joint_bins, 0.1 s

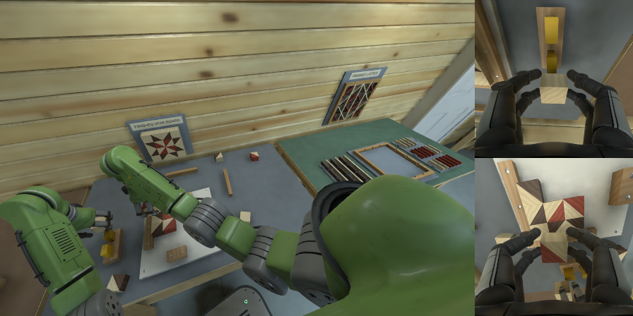R joints -31 29 51 33 121 146 -7, 551 92 134, -1 0 -100, -94 34 1, 39, tips 18 -28 146, 18 27 147, -18 28 147, -18 -28 147. L joints 12 4 55 64 126 145 14, 575 287 114, 21 -3 -98, 13 99 0, 39, tips 18 27 146, 18 -27 146, -18 -28 147, -18 28 146. Torso joints 704. Base. Camera 106 -37 714, 62 -36 -70, -50 -86 0

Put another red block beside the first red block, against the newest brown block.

128 128 128 128 128 128 128 79 128 128 128 128 128 128 128 128 128 128 128 128 128 128 128 128 128 128 128 79 128 128 128 128 128 128 128 128 128 128 127 128 128 127 126 128
